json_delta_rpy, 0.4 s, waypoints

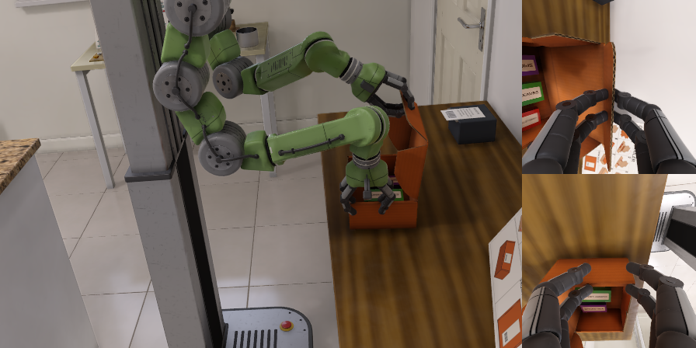R 391 -138 85, 2 30 -95, -100 6 -1, 49, tips 18 -33 147, 18 33 147, -18 33 146, -18 -34 147. L 508 18 264, 81 -4 -59, 59 -4 81, 0, tips 19 6 146, 18 -7 145, -18 -7 145, -18 7 146. Base. Camera 277 -1321 849, -9 87 -49, 99 5 -11

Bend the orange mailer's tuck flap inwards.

{"right": {"position": {"x": -1.4, "y": 0.0, "z": -10.4}, "rotation": {"roll": -1.0, "pitch": 0.3, "yaw": -0.1}, "thumb": {"thumb_x": -0.4, "thumb_y": 0.8, "thumb_z": 0.3}, "index": {"index_x": 0.0, "index_y": 0.3, "index_z": 0.0}, "middle": {"middle_x": 0.0, "middle_y": -8.3, "middle_z": 0.1}, "ring": {"ring_x": 0.0, "ring_y": 2.7, "ring_z": 0.7}}, "left": {"position": {"x": -1.9, "y": 2.1, "z": -22.8}, "rotation": {"roll": -1.3, "pitch": -16.7, "yaw": 0.2}, "thumb": {"thumb_x": 0.0, "thumb_y": -14.0, "thumb_z": -7.3}, "index": {"index_x": 0.0, "index_y": 16.3, "index_z": -8.1}, "middle": {"middle_x": 0.0, "middle_y": 16.3, "middle_z": -7.1}, "ring": {"ring_x": 0.0, "ring_y": -18.8, "ring_z": -10.3}}, "base": {"forward": 0.0, "left": 0.1, "turn_left": 0.0}}
